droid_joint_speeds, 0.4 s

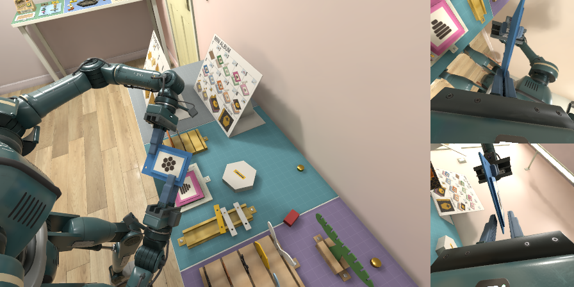R joints 7 36 -40 118 39 24 82, 434 -64 186, 61 60 52, -37 -36 86, 25. L joints 87 34 -85 84 -33 84 4, 411 37 213, -56 -66 -50, -37 -34 86, 2. Torso joints 357. Base. Camera 434 -433 711, 22 62 -75, 91 -40 -7

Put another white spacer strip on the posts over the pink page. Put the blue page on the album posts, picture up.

[0.00, 0.00, 0.00, 0.00, 0.00, 0.00, 0.00, 0.86, 0.00, 0.00, 0.00, 0.00, 0.00, 0.00, 0.00, 1.00, 0.000, 0.000, 0.000, 0.000]
